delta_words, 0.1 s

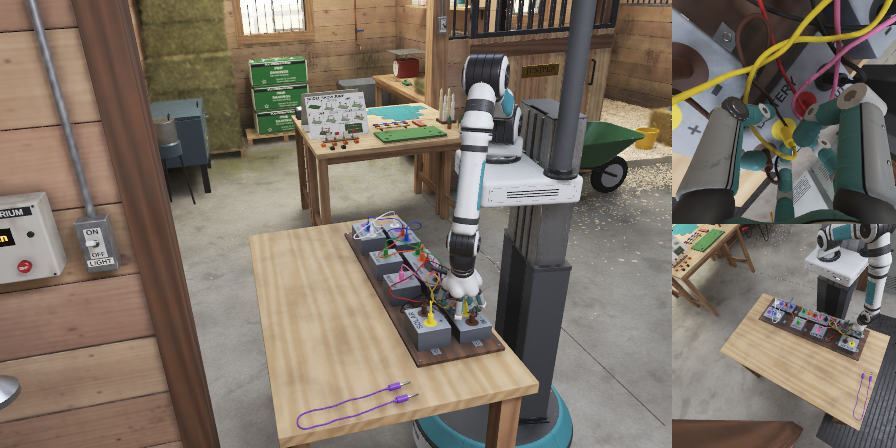R 309 824 1183, 9 96 28, 100 -9 -2, 45, tips 0 -30 147, 26 -8 109, 17 24 147, -16 26 147, -26 -8 108. Base. Camera 891, -2 42 91, 100 5 0

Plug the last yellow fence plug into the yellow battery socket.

R right 4 down 3 away 6 tipaway 1 cw 2 open 1t500500500i500500500m500500500r498498500l500500500 B500500500
